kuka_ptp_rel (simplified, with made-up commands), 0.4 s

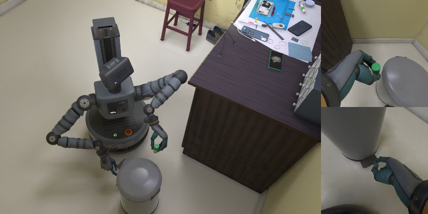R joints 50 56 -87 129 -148 63 -71, 332 -79 132, -19 47 -86, 92 -23 -33, 0, tips 33 78 95, 29 110 121, 5 40 64, -10 37 59, -22 37 54. L joints -21 137 42 136 -104 67 -24, 434 156 443, 50 -39 -77, -56 -83 5, 18, tips 16 -28 125, 21 -60 125, 4 -61 125, -12 -55 122, -28 -57 110. Torso joints 47. Camera 1088 -80 1774, -56 20 -80, 27 96 5

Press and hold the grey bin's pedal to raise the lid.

R: PTP_REL {A1 -0.76, A2 -0.30, A3 0.13, A4 -0.75, A5 -0.57, A6 -0.45, A7 -0.18}
L: PTP_REL {A1 -0.56, A2 -0.26, A3 0.03, A4 0.52, A5 -0.81, A6 0.24, A7 0.65}
L: GRIP(3.0)
SET_torso({t1 -4.8})
